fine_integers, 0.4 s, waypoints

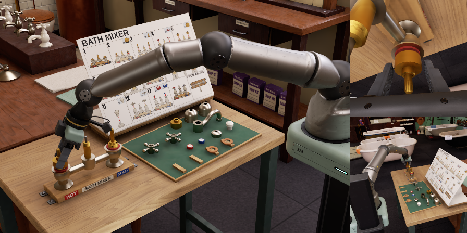R 712 -437 935, 42 -20 -88, 41 91 0, 48. Base. Camera 1186 677 1680, -56 -69 -47, -77 64 -1
71227,-43735,93451,5585,26047,-1451,4819,0,0,0

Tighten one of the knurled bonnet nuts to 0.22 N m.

71284,-43830,93530,-1993,26486,489,3619,-18,0,0
